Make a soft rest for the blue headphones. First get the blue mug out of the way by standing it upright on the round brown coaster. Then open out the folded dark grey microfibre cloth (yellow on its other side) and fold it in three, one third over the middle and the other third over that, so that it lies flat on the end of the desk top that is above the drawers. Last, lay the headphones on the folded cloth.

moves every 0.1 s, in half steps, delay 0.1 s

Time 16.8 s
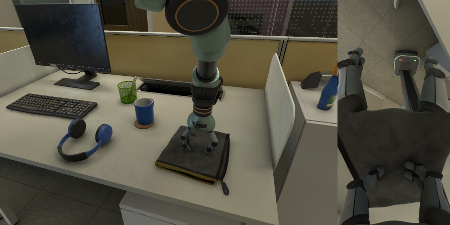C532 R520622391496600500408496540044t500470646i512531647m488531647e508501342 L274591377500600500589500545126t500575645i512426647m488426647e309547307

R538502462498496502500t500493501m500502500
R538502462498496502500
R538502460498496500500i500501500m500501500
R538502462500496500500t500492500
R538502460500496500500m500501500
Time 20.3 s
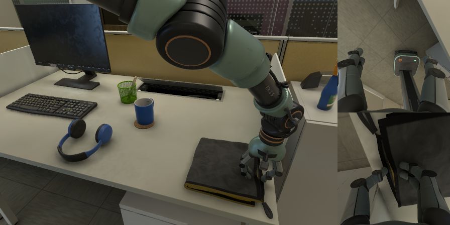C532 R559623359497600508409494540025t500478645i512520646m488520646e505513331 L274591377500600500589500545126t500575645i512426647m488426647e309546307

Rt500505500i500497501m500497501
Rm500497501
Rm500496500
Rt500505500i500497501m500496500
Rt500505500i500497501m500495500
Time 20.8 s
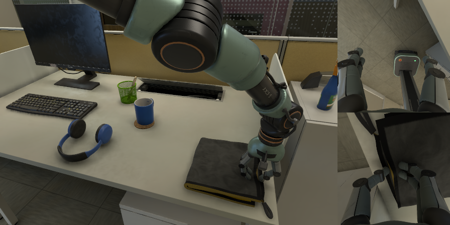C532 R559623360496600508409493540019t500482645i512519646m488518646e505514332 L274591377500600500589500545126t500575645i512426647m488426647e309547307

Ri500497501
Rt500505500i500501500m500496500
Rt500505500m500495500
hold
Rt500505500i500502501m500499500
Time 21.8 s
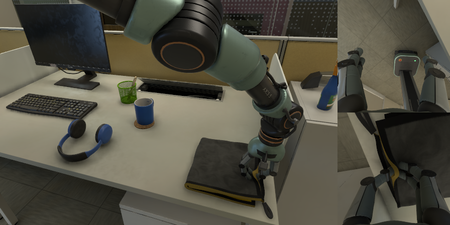C532 R559623360497600508409493540005t500495646i512518645m488516647e505514332 L274591377500600500589500545126t500575645i512426647m488426647e309547307

Rt500512493i500491498m500488496
Rt500515491i500489497m500485495
hold
hold
hold
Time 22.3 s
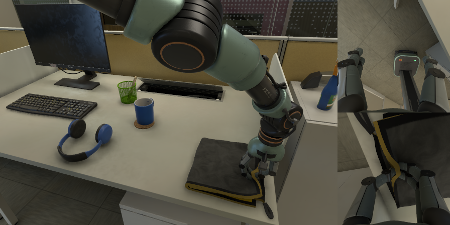C532 R559623360496600508409493540000t500498644i512516645m488514646e505514332 L274591377500600500589500545126t500575645i512426647m488426647e309547307

R498494496498500504500
R494474500494498510500
R490460502494498514500
R488452502494498514500
R488462500496500510500
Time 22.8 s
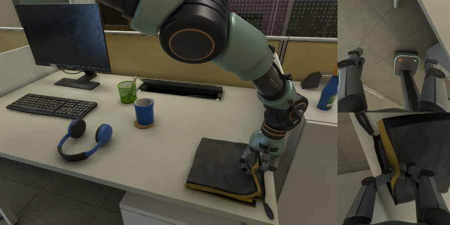C532 R558617360489599505409488540000t500498644i512515645m488513646e507510332 L275590377500600500589500545126t500575645i512426647m488426647e309547307

hold
R496494498500500502500
hold
hold
hold
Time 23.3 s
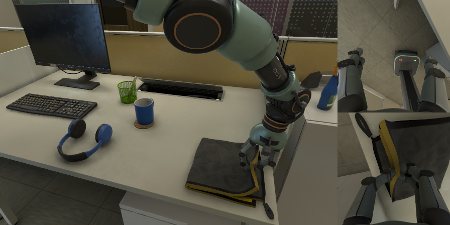C532 R556614360485599503409485540000t500498644i512515645m488513646e508506333 L274590377500600500589500545126t500575645i512426647m488426647e309547307

hold
R484478506480496504500
R468456514460490506500
R454440522452490508500
R442432524448494508500
R432432526450498506500
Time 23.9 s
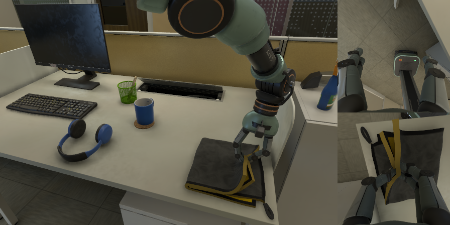C532 R550606363482596479408491538000t500498644i512515645m488513646e509501340 L274591377500600500589500545126t500575645i512426647m488426647e309547307

R426440524456500504500
R420448526460502502500i500492497
R416460528466502500500
R412470530474500498500
R410480530480498496500
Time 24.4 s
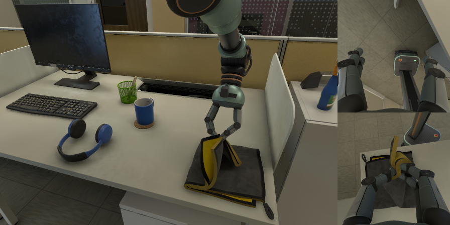C532 R533593369479581445408503539000t500498644i512515645m488513646e507496351 L274591377500600500589500545126t500575645i512426647m488426647e309547307

R408488528486498496500
R404496530490496496500
R406504528496496494500
R408514528502496492500
R412524526506496492500
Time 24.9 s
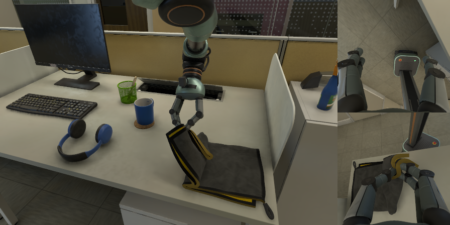C532 R508589378485573433407513535000t500498644i512515645m488513646e505501353 L274591377500600500589500545126t500575645i512426647m488426647e309547307

R414534526510498492500
R424544522516500492500
R430552520520502490500
R440558516520504488500
R454560510520504488500
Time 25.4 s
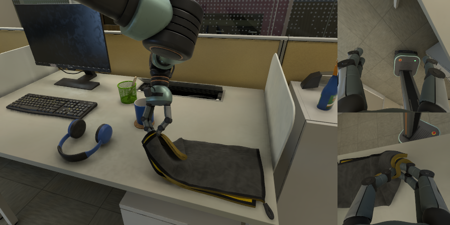C532 R483601386494581441408518535000t500498644i512515645m488513646e498518350 L274591377500600500589500545126t500575645i512426647m488426647e309547307

R466560506520504488500
R476558504520504486500
R482552502518502486500
R486542500514500486500t500512494i500493498
R490522500510500492500t500504497i500496499m500493497
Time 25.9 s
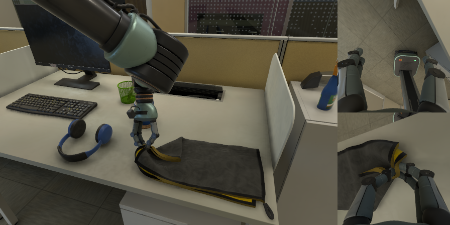C532 R475617389503590456412523541000t500498644i512514645m488513646e490530345 L274591377500600500589500545126t500575645i512426647m488426647e309547307

R496506500t500489501i500503501m500503500
Rt500479501i500508501m500509500
Rt500478502i500509502m500511501
Rt500484501
Rt500493501
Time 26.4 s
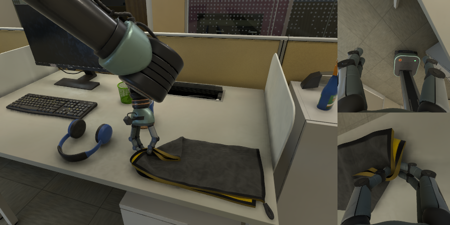C532 R474621390506592460413524543021t500482645i512520646m488519646e489533343 L274591377500600500589500545126t500575645i512426647m488426647e309547307

Rt500499500m500501500
hold
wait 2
R500478498498494512500
R502456498496488526500
R514438498494484528500
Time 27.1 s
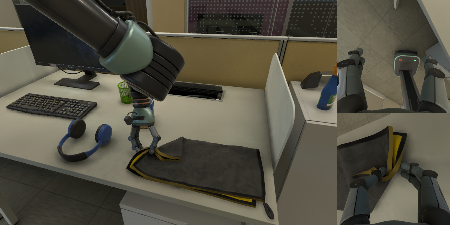C532 R474620389505591460412523542030t500476645i512523647m488523647e490531343 L274591377500600500589500545126t500575645i512426647m488426647e309547307

R530434496492482522500
R558456490496484516500
R580488486502488510500
R590500484504490506500
R586504484506490506500
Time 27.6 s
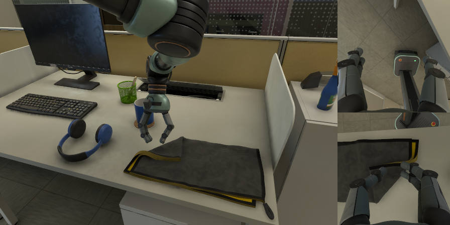C532 R486608388493590456404506527030t500476645i512523647m488523647e502512348 L274591377500600500589500545126t500575645i512426647m488426647e309547307

R572502488510488508500
R552500490510486510500
R526498494506492506500
R506498496502498502500
hold
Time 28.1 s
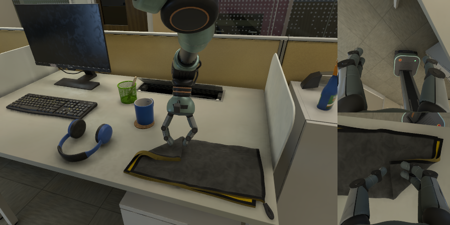C532 R502609386490592461402497517030t500476645i512523647m488523647e506502349 L274591377500600500589500545126t500575645i512426647m488426647e309547307

hold
R500508498510500496500
R500518498522498494500
R500526498526498494500
R500532500528500496500
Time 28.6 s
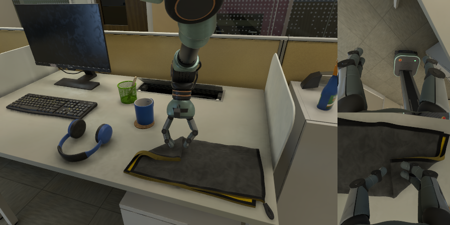C532 R503612386493595471401498516030t500476645i512523647m488523647e507498349 L274591377500600500589500545126t500575645i512426647m488426647e309547307

R500536498530502496500
R500536496532502496500
R500532496528502498500
R498528496524502498500
R498516496514502498500
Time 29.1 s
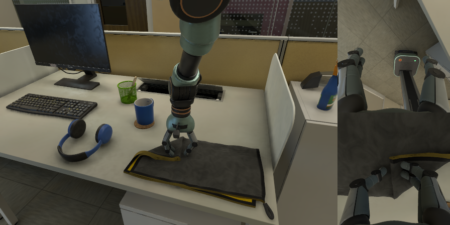C532 R503621387496600495401497517030t500476645i512523647m488523647e509497345 L274591377500600500589500545126t500575645i512426647m488426647e309547307

hold
Rt500505500i500497501m500497501
hold
Rt500505500i500497501m500497501
Rt500505500i500497501m500496501
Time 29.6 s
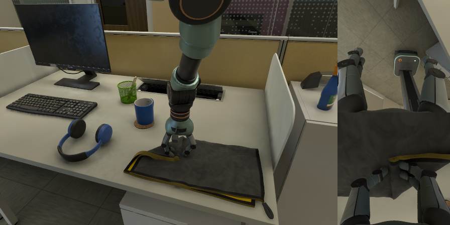C532 R502623387496600501402496517023t500479646i512519646m488519646e509498343 L274591377500600500589500545126t500575645i512426647m488426647e309546307

R506506498t500505500i500496501
Rt500506500m500496501
Rt500506499i500499500m500495500
Rt500506499i500501500m500501500
Rt500506499m500501500
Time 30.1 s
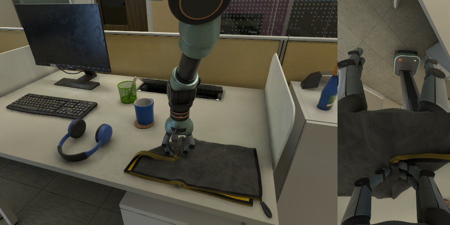C532 R502622387496600501402496517016t500484646i512517646m488517647e509498343 L274591376500600500589500545126t500575645i512426647m488426647e309547307

Rt500506500
Rt500506500i500501501
Rt500506500i500501501
Rt500505498i500498500m500497500 L502498500
Rt500510495i500492498m500492498
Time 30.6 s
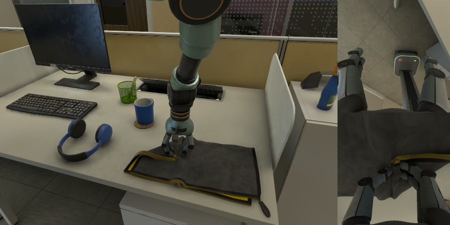C532 R502623387496600501402496517013t500489646i512519646m488519646e509498343 L274591376500600500589500545126t500575645i512426647m488426647e309547307

Rt500515492i500487497m500487496
Rt500515492i500487496m500487496
Rt500513493i500489497
hold
R504494500492498498500
R500476510480496494500
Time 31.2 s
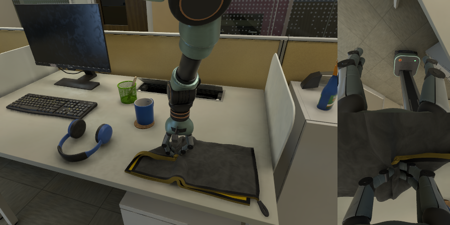C532 R502623387496600501402496517005t500494644i512516645m488516645e509498343 L274591376500600500589500545126t500575645i512426647m488426647e309547307

R494460518474498494500
R492452518476500496500
R492460512482500498500
hold
hold
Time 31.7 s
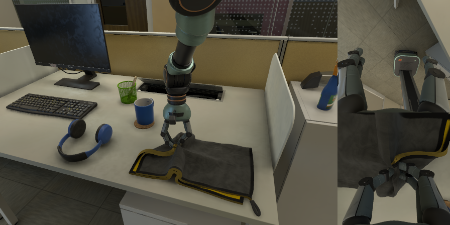C532 R501614391499598482401502516004t500494644i512515645m488515645e508495351 L275591377500600500589500545126t500575645i512426647m488426647e309547307

hold
hold
hold
R502506490504504504500
R508518482510508510500
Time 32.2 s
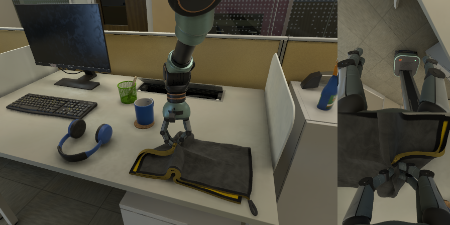C532 R501614391499598482401502516004t500493644i512515645m488514645e507495351 L275591377500600500589500545126t500575645i512426647m488426647e309547307

R512528476516510512500
R514532474520512512500
R510530480522510508500
R506526488522506504500t500512494
R500514494514502502500t500502498i500498499m500498499
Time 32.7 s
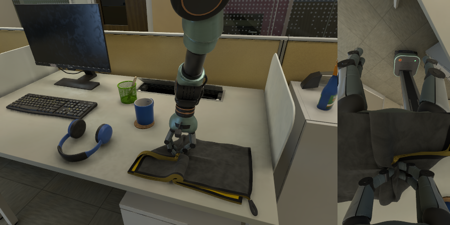C532 R504622386489599497403490524004t500494644i512515645m488515645e509497345 L275590377500600500589500545126t500575645i512426647m488426647e309547307

Rt500482502i500512501m500512501
Rt500473502i500522501m500522501
Rt500469502i500524502m500524502
Rt500470500i500523501m500523501
Rt500472500i500518501m500518501
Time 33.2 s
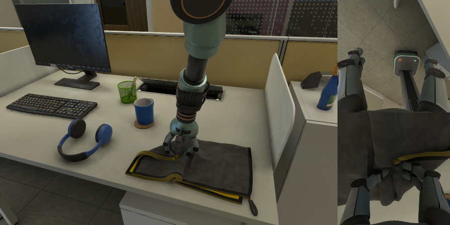C532 R503623386488599503404487524033t500478644i512528646m488528646e509497343 L274591377500600500589500545126t500575645i512426647m488426647e309546307

Rt500473500i500515500m500515500
Rt500476500m500511500
Rt500480500
Rt500500502i500498500m500498500
Rt500513501i500489500m500489500
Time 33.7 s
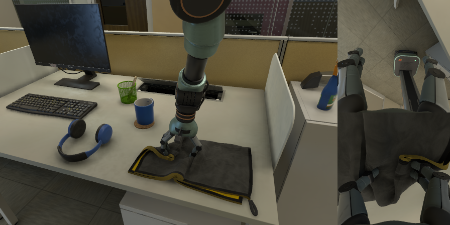C532 R503623386488599503404488524072t500457643i512546646m488545646e509497343 L274591377500600500589500545126t500575645i512426647m488426647e309547307

Rt500521499i500484499m500484499
Rt500520498i500485499m500485499
Ri500488499m500488499
Rt500506500i500492500
R500500498498500500500t500501501m500495500
